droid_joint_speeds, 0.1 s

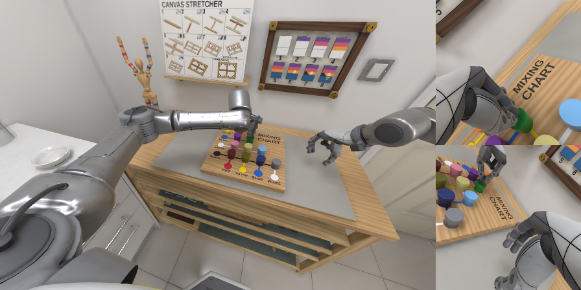R joints 65 72 -61 100 -95 51 -172, 631 -224 115, 2 1 -100, 82 57 2, 50, tips 13 18 134, 26 84 135, 7 84 135, -11 43 71. L joints 70 40 -67 99 48 -68 57, 731 46 86, 2 -1 -100, -94 34 -2, 0, tips 18 -45 134, 25 -55 136, 6 -53 134, -11 -46 60. Torso joints 624. Base. Camera 136 24 530, 71 22 -67, 30 -95 0

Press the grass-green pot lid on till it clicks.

[0.00, -0.01, 0.00, -0.03, 0.01, 0.00, -0.02, 0.51, 0.000, 0.000, 0.000, 0.000, 0.000, 0.000, 0.000, 0.000, 0.000, 0.000, 0.000, 0.000, -0.06, -0.05, -0.03, -0.05, -0.07, 0.04, 0.01, 1.00, 0.000, 0.000, 0.000, 0.000, 0.000, 0.000, 0.007, -0.001, -0.009, 0.000, 0.000, 0.020, -0.001, 0.000, 0.000, 0.00]
